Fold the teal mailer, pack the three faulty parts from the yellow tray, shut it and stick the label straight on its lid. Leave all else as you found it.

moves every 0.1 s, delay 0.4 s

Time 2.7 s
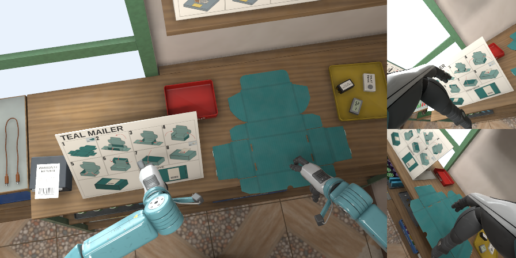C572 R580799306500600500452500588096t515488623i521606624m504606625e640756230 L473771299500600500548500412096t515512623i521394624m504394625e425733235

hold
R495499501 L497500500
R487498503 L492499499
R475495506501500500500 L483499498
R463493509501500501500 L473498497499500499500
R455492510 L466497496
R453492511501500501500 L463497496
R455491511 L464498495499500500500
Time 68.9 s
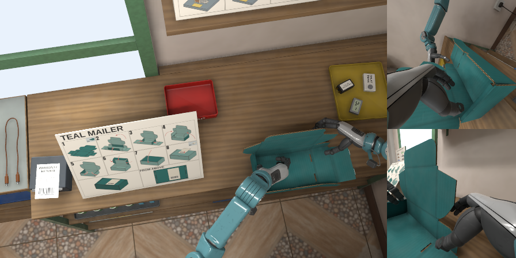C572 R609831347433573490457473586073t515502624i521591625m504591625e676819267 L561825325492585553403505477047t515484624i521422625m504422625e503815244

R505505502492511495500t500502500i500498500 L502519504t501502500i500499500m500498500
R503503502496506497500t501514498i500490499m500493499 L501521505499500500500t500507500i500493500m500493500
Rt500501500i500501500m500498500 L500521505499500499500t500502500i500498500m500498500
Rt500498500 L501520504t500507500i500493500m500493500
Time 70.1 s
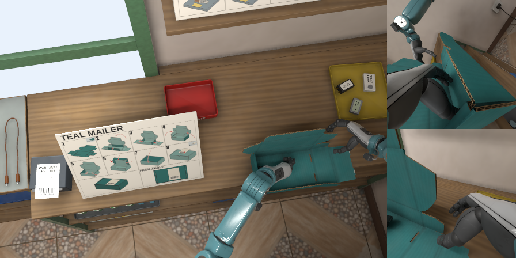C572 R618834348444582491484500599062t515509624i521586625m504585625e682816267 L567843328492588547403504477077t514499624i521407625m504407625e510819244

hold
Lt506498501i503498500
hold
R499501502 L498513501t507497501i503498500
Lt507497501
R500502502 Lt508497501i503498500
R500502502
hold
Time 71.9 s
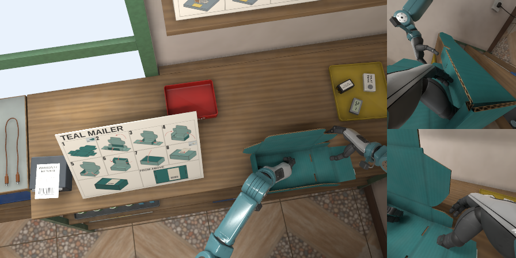C572 R614835341444582492484500599062t515508624i521586625m504585625e683820263 L567843328492587548403504477077t514499624i521408626m504407625e510820244

R466503494i501497500 Lt504494501i501503501m500499500
R466503502i501497500 Lt504496501i502502501m500498500
R468503506 Lt504497501i502501501
R477503506 Lt504498500i502501500m500498500
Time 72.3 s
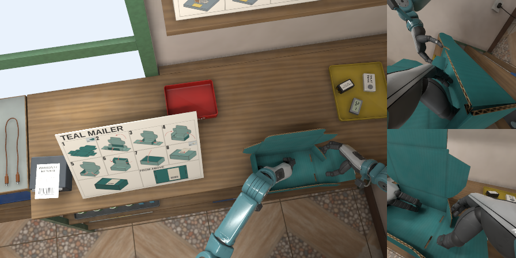C572 R609836328444582492485499599063t515508624i520588625m504585625e684824256 L567843328493588548403505477073t511498624i520409626m504411625e511820244

R488502504i500501500 Lt504499500i502500500
R505501499 Lt504497500i502501500
R523499495m501501500 Lt504498501
R539497494 Lt505499501i502501500
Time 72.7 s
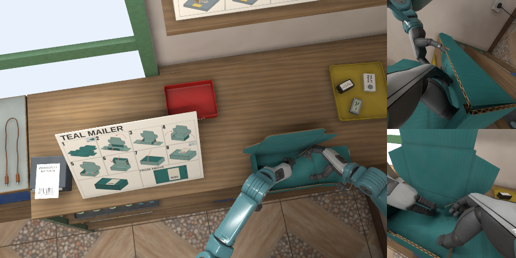C572 R595837327444582491485500599061t515508624i521584625m504585625e674826259 L567843328493588548403505477073t511497625i519409626m504409625e511820244

R548496497i500501500 L498512500t505500501i502500500
R552497496
R553497492
R540499487
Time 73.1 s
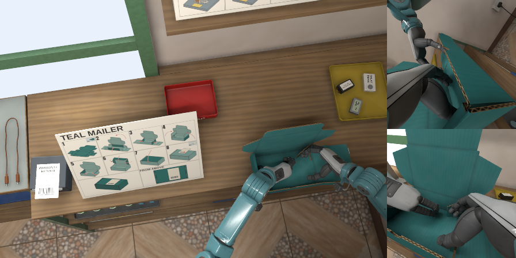C572 R596837326444582492485500599062t515508624i522585625m504585625e675826258 L567844328492588548403505476074t511497624i519408625m504408625e511820244

R517504483 Lt505500500
R494507488
R479506500
R474504514 Lt505501500
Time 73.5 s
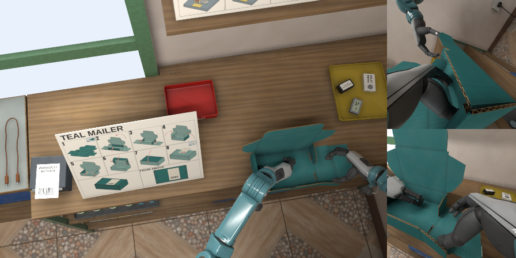C572 R615835323443582492485499599062t515508624i522585625m505585625e692824250 L567844328492588548403504476074t511498624i519409625m504408625e511820244

R477502527 Lm500499500
R478501529
R473501523
R467502511
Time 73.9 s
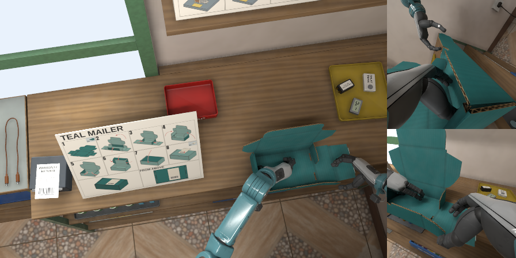C572 R618836318443582491484500599062t515509624i522585625m505586625e694824247 L567844328492588548403504476074t511498624i519408625m504408625e511820244

R465502498
R467503489t502502500
R470503484
R478503487
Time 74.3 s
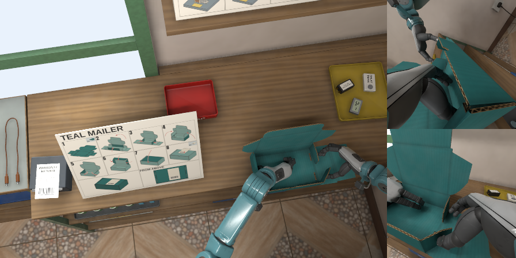C572 R610837327444582491484500599064t514507624i522585625m505586625e683824256 L567844328492588548403505476075t511498624i519409625m504408625e511820244

R489502494t502499500
R504501503
R519500512t502497500i499501500
R533497518t501497500
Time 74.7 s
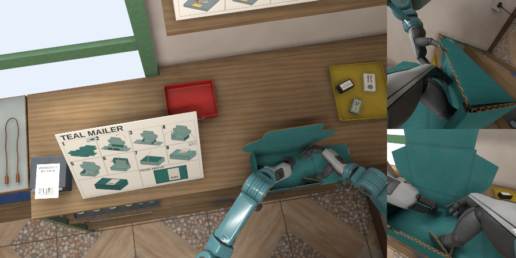C572 R595837325444582491484500599061t514509624i521585625m505586625e674827258 L567844328493588548403505476075t511498624i519409625m504407625e511820244

R543493518t500497500
R542492513t499499500
R534494508i501500500
R524494506500503502500t499503500i501498500m500499500
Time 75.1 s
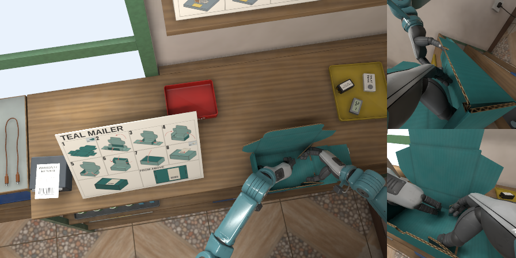C572 R594837324444582491484500599060t516510624i521585625m505586625e674827258 L567844328493588548403505477075t511498624i519408625m504407625e511820244

R517491507501509506500t500508500i500495500m500498500
R516486510503517511500t500504500i500496500m500496500
R519480513504524515500t500511500i500493500m500496500
R520477516505528518500t499501500i500498500m500498500
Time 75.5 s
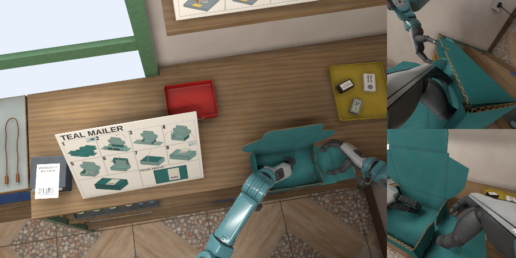C572 R612834330443582491484500599063t516508624i521586625m505586625e685823257 L567844328493588548403505477075t511498624i519408625m504407625e511820244

R518478519506529519500t500503500i500497500m500498500
R511480524506528518500t500511498i500491499m500494499
R504480531505527517500t500501500i500497500m499495500
R497482535504525516500t500501500i500497500m499495500e453507509
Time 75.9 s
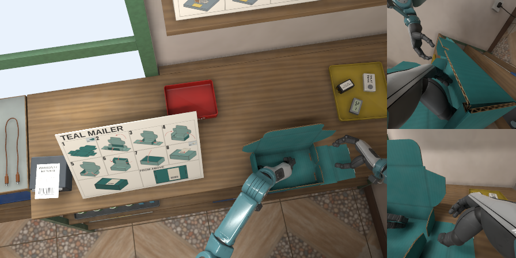C572 R620827335432573509507495600053t516514624i521581625m505582625e687826251 L567844328493588548403505477075t511498624i519408625m504407625e511820244

R490484535504522515500t500501500i500499500m500499500e460500514
R484489523504516511500t501510498i500493499m500498499e474498512
R478494502502508505500t500501500i500499500m500499500e491499506
R480499484t499496501i500502501e507500498
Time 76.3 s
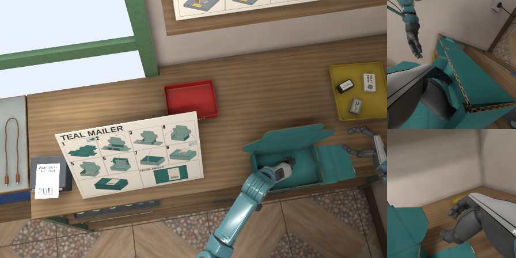C572 R625817345426551543548495588038t515522624i521574625m504577625e674833246 L567844328493588548403505477075t511498624i519408625m504407625e511820244

R488501473i500504501m500499501e516502491
R491502469e511505485
R484503469t500492501e500508484
R475502477497492496500t500489502e500502497
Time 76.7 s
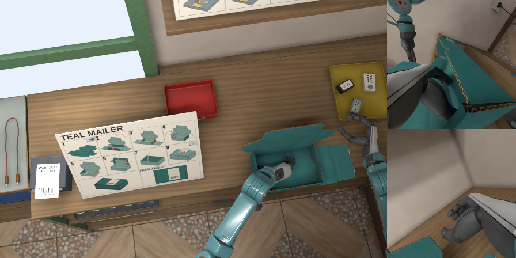C572 R620811354431537562567500574032t516526623i521570625m504575625e663833251 L567844328493588548403505477075t510498624i519408625m504407625e511820244

R468501491494481491500t500488502e509489520
R468499502493473488500t500491501
R471499507493470487500t500494500
R477499508494473489500t500503500i500498500m500499500
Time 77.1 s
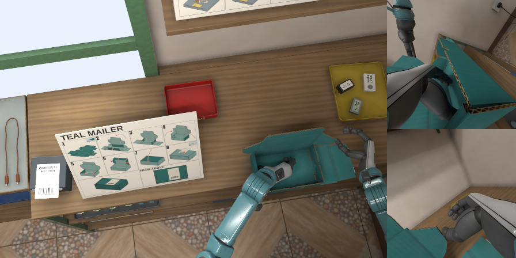C572 R617811344432537563568500574031t515528623i521574626m504574626e667835245 L567844328493587548403505477076t511499624i518409625m504407625e511820244

R483499507497480492500t501513498i500493499m500496499
R487499506499486494500t502522495i500488497m500493498
R488500506499488495500t503530491i499482495m500490497
R489500505499490496500t503521493i499485496m500494498
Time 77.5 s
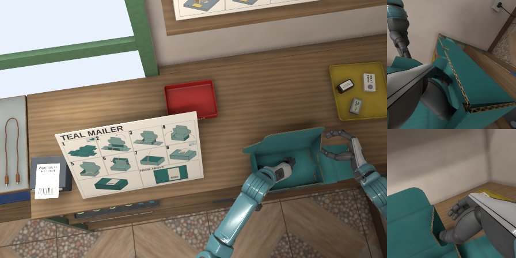C572 R604811339423550539544499590041t515518625i521574626m504574626e673828257 L567844328493588548403505477075t510498624i518409625m504407625e511820244

R490500504499492497500t502510497i500491498m500495499
R492500503499494498500t502506499i500492498m500495499
R493501503t502507498i500491497m500494499
R494501503500498500500t503510496i500489496
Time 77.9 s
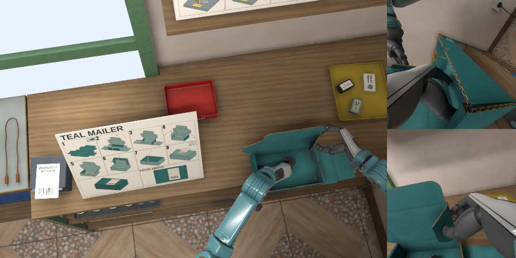C572 R597811341422562513516499599017t514535621i521566624m504568624e675820266 L567844328493588548403505477075t510498624i518409625m504407625e511820244

R494501502t503512494i500489496m501495498
R493501502500498500500
R493501502t504515494i499484495m501491498
R493501502500499501500
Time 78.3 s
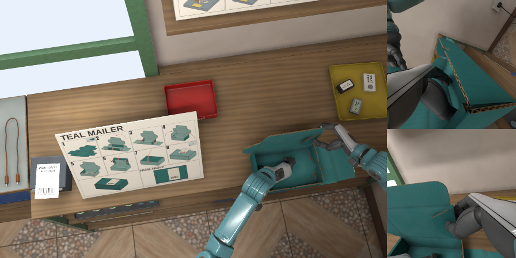C572 R594811342424565505507500600002t515544619i521559622m504563623e674817270 L567844328493588548403505477075t511498624i518409625m504407625e511820244

R494501501500499501500t504516493i499484494m500490497
R494501500t505518492i499483493m500490496
Rt505519491i499483493m500490496
hold
